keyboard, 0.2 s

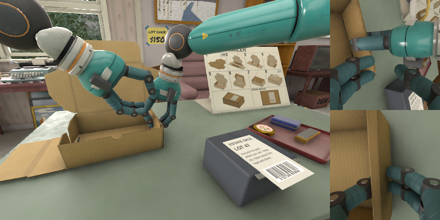R -29 208 384, -27 96 10, 91 22 35, 5, tips 0 -12 144, 12 9 145, -12 10 145. L -46 112 323, 63 63 46, 72 -70 -3, 27, tips 0 22 145, 12 -22 146, -12 -22 146. Base. Camera 249, 0 39 92, 100 0 0

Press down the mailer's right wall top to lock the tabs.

R> x5 L> d4 f6 w2 x8 thumb 0 -1 1 index 0 2 0 middle 0 2 0
